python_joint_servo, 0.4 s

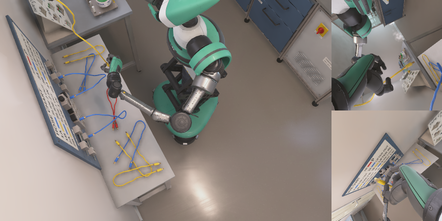R joints 135 35 -68 57 -79 102 -63, 526 -170 1482, 29 87 -39, 51 -49 -71, 0, tips 18 39 107, 22 54 109, 7 46 62, -11 43 56, -22 42 50. L joints 74 34 -65 97 -45 56 39, 449 -102 1102, 35 -89 -30, 93 37 -1, 14, tips 17 -26 107, 18 -67 108, 6 -44 74, -10 -40 66, -22 -39 59. Torso joints 268. Base. Camera 498 672 2209, -15 -33 -93, -88 48 -2
right.servo_j([2.355, 0.616, -1.188, 0.998, -1.373, 1.775, -1.096])
right.gripper.move(0.000)
right.move_thumb(0.018, 0.039, 0.107)
right.move_index(0.022, 0.054, 0.109)
right.move_middle(0.007, 0.046, 0.062)
right.move_ring(-0.011, 0.043, 0.056)
right.move_little(-0.022, 0.042, 0.050)
left.servo_j([1.284, 0.586, -1.128, 1.698, -0.781, 0.974, 0.676])
left.gripper.move(0.014)
left.move_thumb(0.017, -0.026, 0.107)
left.move_index(0.018, -0.067, 0.108)
left.move_middle(0.006, -0.044, 0.074)
left.move_ring(-0.010, -0.040, 0.066)
left.move_little(-0.022, -0.039, 0.059)
torso.move(0.268)
base.move(0.000, 0.000, 0.000)

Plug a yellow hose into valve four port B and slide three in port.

right.servo_j([2.355, 0.615, -1.188, 0.994, -1.373, 1.775, -1.099])
right.move_thumb(0.019, 0.050, 0.100)
right.move_index(0.021, 0.043, 0.102)
right.move_ring(-0.010, 0.044, 0.055)
left.servo_j([1.279, 0.530, -1.141, 1.599, -0.751, 1.080, 0.631])
left.move_thumb(0.017, -0.027, 0.107)
left.move_ring(-0.010, -0.041, 0.067)
left.move_little(-0.021, -0.039, 0.059)
